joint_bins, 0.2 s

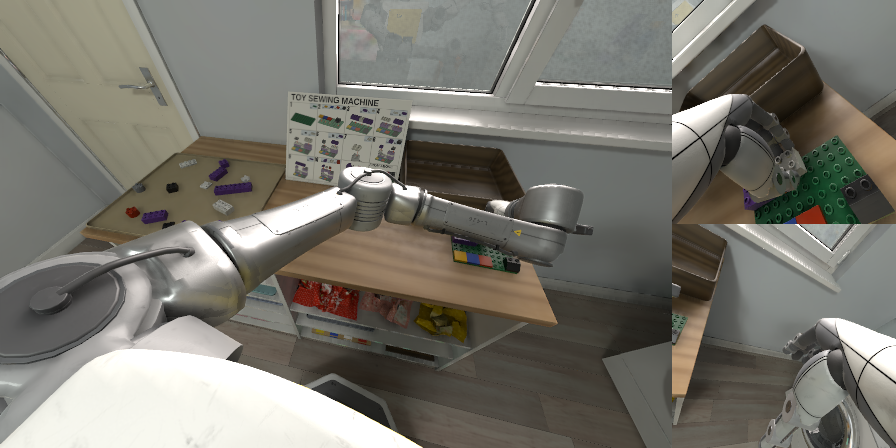R joints 36 125 -37 118 -84 48 -140, 463 -471 248, 0 0 -100, 97 -26 0, 104, tips 9 -10 133, 25 112 135, 7 113 135, -11 113 131. L joints 79 1 -76 73 38 -90 97, 663 -204 44, 0 0 -100, -99 -17 0, 26, tips 15 -30 134, 25 -72 135, 7 -71 135, -11 -47 60. Torso joints 638. Base. Head 24 48. Camera 127 28 535, 61 27 -74, 41 -91 0

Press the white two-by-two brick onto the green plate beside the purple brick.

128 128 128 128 128 128 128 255 128 128 128 128 128 128 128 128 128 128 128 128 127 129 128 129 128 128 128 27 128 128 128 128 128 128 128 128 128 128 128 128 128 128 128 128 128 128
